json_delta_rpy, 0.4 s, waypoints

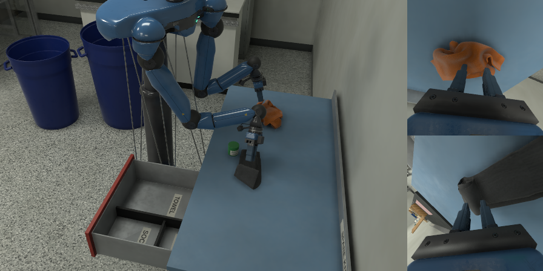R 507 -26 270, 23 -53 -81, 1 84 -55, 26. L 294 411 309, 19 17 -97, -63 78 1, 37. Base. Camera 1107 -1212 1458, -46 63 -63, 79 61 2

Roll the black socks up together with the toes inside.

{"right": {"position": {"x": -4.0, "y": -18.1, "z": 18.5}, "rotation": {"roll": 16.3, "pitch": 0.7, "yaw": 3.4}, "grip": 0.43}, "left": {"position": {"x": 0.2, "y": -0.4, "z": 0.2}}, "base": {"forward": 0.0, "left": -0.1, "turn_left": 0.0}}
